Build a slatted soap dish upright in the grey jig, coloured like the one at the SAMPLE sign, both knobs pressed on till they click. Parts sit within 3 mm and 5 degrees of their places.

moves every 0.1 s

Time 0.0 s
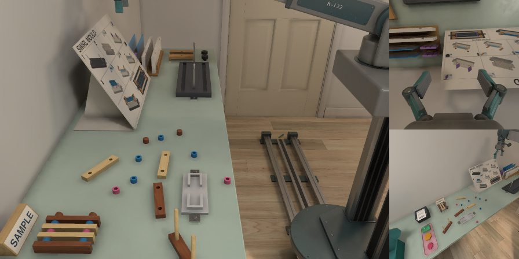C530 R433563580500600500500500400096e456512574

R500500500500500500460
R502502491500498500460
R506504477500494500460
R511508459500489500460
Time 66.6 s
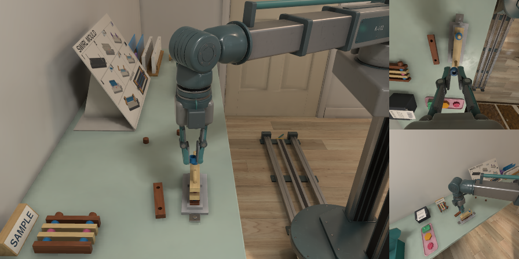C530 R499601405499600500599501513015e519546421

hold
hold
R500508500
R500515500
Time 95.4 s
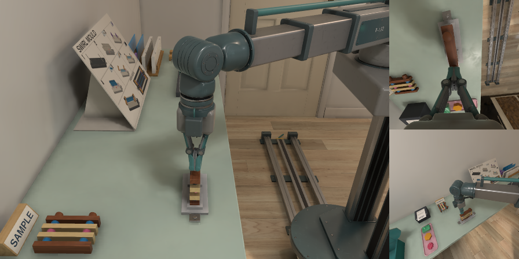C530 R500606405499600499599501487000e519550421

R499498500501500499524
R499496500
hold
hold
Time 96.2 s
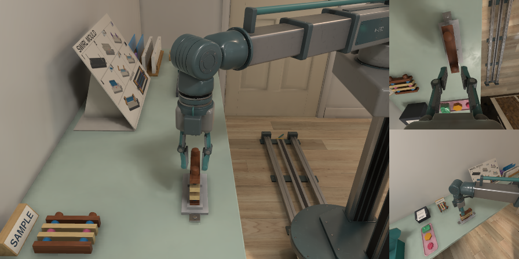C530 R499605405500600500599500487030e519549420

R500509500
R500511500
R500509500
hold
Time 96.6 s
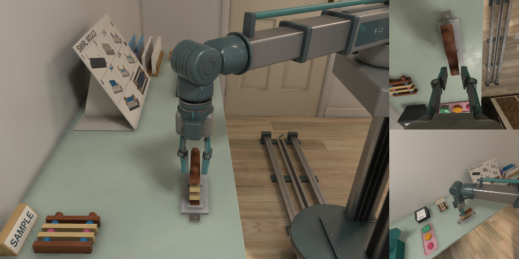C530 R499608405500600500599500487030e519552420

R500503500
hold
R500501500500500500470
hold
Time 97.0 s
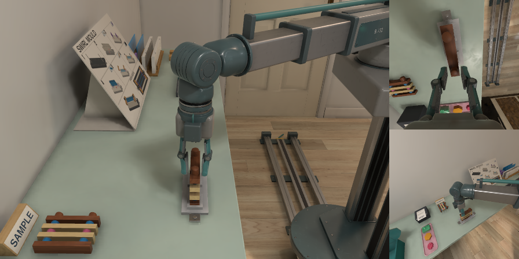C530 R499608405500600500599500487030e519552420

hold
hold
hold
hold
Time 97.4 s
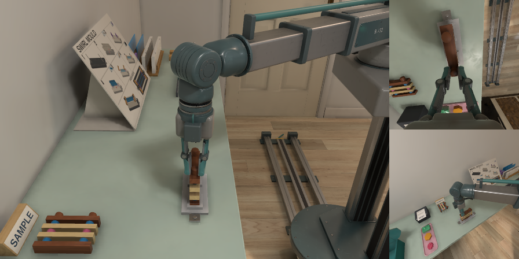C530 R499608405500600500599500487016e519552420

R500499500
R500496500
R500495500
hold
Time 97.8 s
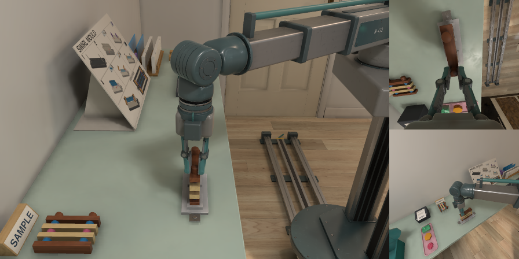C530 R499607405500600500599500487016e519551420

hold
hold
R500502499
R500504500500500500524
R500504500
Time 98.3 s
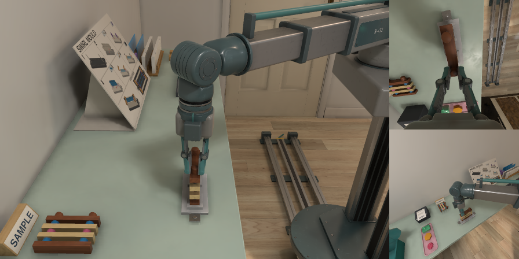C530 R499608405500600500599500487016e519552420

hold
hold
hold
hold
R500498500
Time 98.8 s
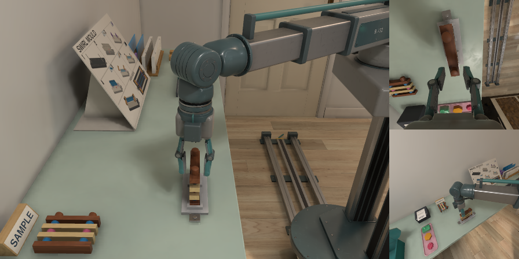C530 R499608405500600500599500487041e519552420

R501487500
R502474501500500500540
R509459506500500500540
R516451512500500500540
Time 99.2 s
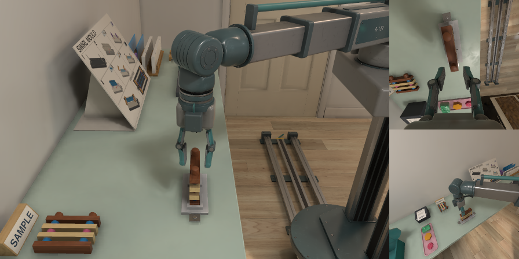C530 R500601405500600500599500487041e519546421

R519453515500500500540
R517461514500500500540
R511475509500500500534
hold
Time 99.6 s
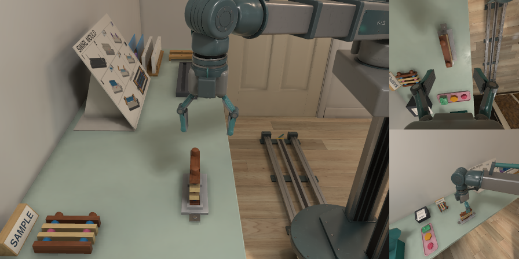C530 R506587410500600500599500487089e525534426

hold
hold
hold
hold
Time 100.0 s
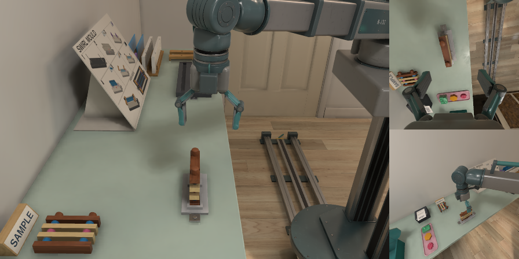C530 R506586410500600500599500487096e525533426

hold
hold
hold
hold
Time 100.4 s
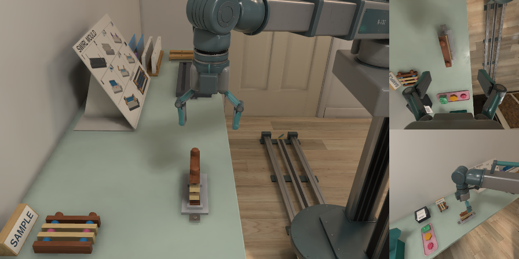C530 R506586410500600500599500487096e525533426

done
